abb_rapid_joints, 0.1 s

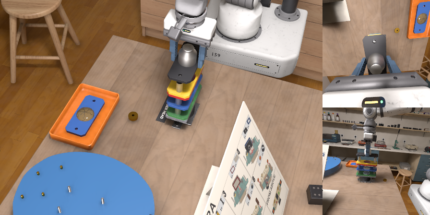R joints 6 12 94 0 75 -4, 506 -53 200, 0 1 -100, -4 -100 -1, 57. Torso joints 400. Camera 1325 142 1011, -61 -19 -76, -32 95 2
MoveAbsJ [6.4,12.5,94.1,0.1,75.0,-4.4], vmax, fine, tool0;
g_MoveTo 57.3;
Set_torso [400.3];

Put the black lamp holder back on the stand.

MoveAbsJ [6.4,12.4,94.4,0.2,74.7,-4.4], vmax, fine, tool0;
g_MoveTo 47.8;
